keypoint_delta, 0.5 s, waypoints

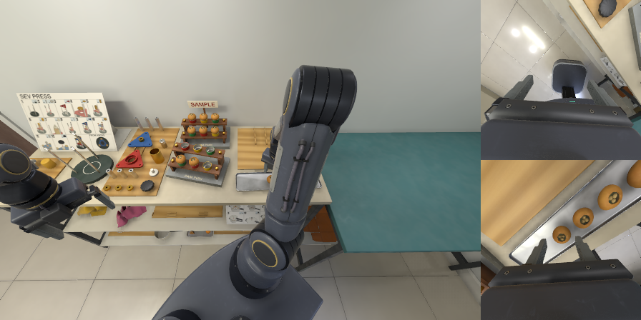R 146 618 438, 0 100 0, 84 0 -54, 57. L -406 437 164, 0 100 0, 75 0 66, 110. Base. Head -41 50. Camera 687, 0 77 64, 100 0 0

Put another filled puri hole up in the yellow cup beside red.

R501507499501500501501499501 L500500499499500501499500501 B500500500
